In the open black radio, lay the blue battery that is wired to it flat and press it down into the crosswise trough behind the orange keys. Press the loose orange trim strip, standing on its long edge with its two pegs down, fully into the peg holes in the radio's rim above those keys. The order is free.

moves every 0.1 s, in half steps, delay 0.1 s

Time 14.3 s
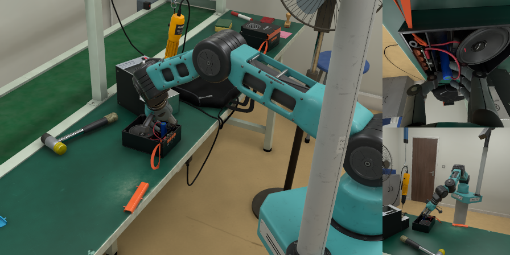C532 R485715592514586549409492540014t500488620i519512621m500517623r481512621

Rt500505498i500499500r500499500
Rm500493498
Rt500506498i500498500r500498500
Rm500492498
R500496498494500504500t500506498
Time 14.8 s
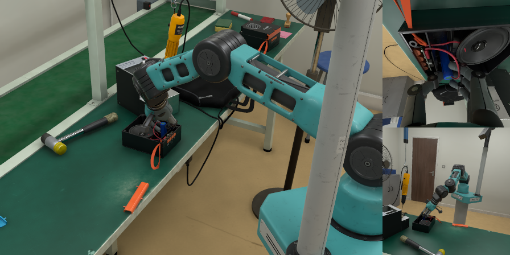C532 R485715592514586549409492540014t500488620i519511622m500517623r481511622

R500488498482500509500t500507498i500498500r500499500
R500486498471500513500m500491498r500498500
R500492496469500515500t500508497i500498499m500490497
R500498496467500517500
R500500496467500517500i500498499m500489497r500499499
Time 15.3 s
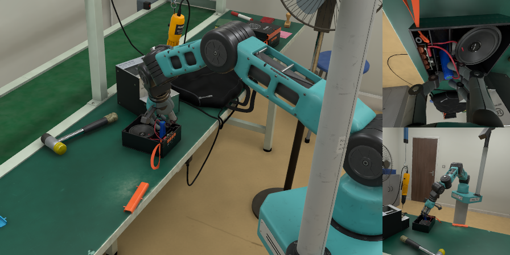C532 R484713591507594533409492541014t500490620i519509622m500518624r481509622

R498500498467500517500i500499500
R498502496467500515500t500506498
R500504496469500517500i500500501m500490498r500501501
R500506494469498517500t500505498
R500504496469500515500
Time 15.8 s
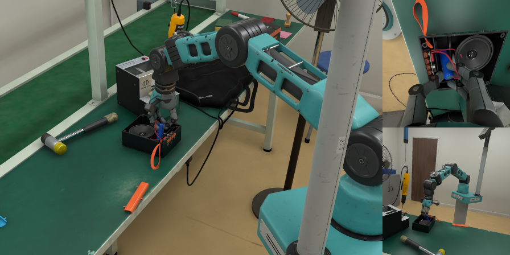C532 R484714590493600505411491544014t500489621i519508621m500518624r481508621

R498506496471500513500t500505498m500491497
R500504496482500509500t500503499i500501500r500501500
R502502498492498506500t500502500m500492498
Rt500501500i500502501m500493498r500502501
hold
